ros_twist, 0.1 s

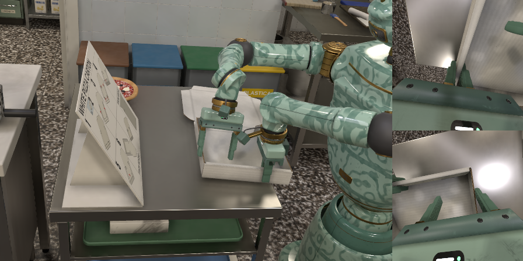R 601 -69 904, 19 27 -94, 95 -28 11, 78. L 490 26 873, -3 2 -100, -32 -95 -1, 10. Base. Camera 1109 815 1578, -38 -77 -51, -92 39 10

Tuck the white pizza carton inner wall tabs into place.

right_twist: {linear: {x: 0.015, y: 0.136, z: 0.041}, angular: {x: -0.40, y: 0.39, z: -0.21}}
right_gripper: {position: 0.077}
left_twist: {linear: {x: 0.000, y: 0.000, z: 0.000}, angular: {x: 0.00, y: 0.00, z: 0.00}}
left_gripper: {position: 0.008}
cmd_vel: {linear: {x: 0.000, y: 0.000}, angular: {z: 0.00}}
